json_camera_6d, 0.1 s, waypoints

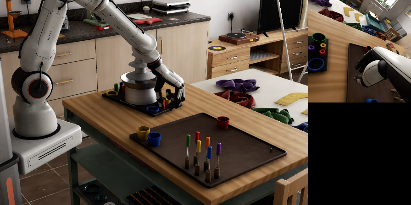R 53 10 1917, -14 92 37, 98 8 17, 16, tips 21 48 176, 33 86 178, 9 85 177, -14 57 94, -30 55 85. Base. Camera 1703, 0 -93 -37
{"arm": {"position": [0.053, 0.010, 1.917], "rotation": [-0.132, -0.385, 0.913, 0.982, 0.075, 0.174], "gripper": 0.016, "thumb": [0.021, 0.048, 0.176], "index": [0.033, 0.086, 0.178], "middle": [0.009, 0.085, 0.177], "ring": [-0.014, 0.057, 0.094], "little": [-0.030, 0.055, 0.085]}, "base": [0.000, 0.000, 0.000]}

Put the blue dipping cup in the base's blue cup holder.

{"arm": {"position": [0.040, 0.047, 1.837], "rotation": [0.168, -0.366, 0.915, 0.976, 0.191, -0.102], "gripper": 0.015, "thumb": [0.021, 0.048, 0.176], "index": [0.033, 0.085, 0.178], "middle": [0.009, 0.085, 0.177], "ring": [-0.014, 0.057, 0.094], "little": [-0.030, 0.055, 0.084]}, "base": [0.000, 0.000, 0.000]}
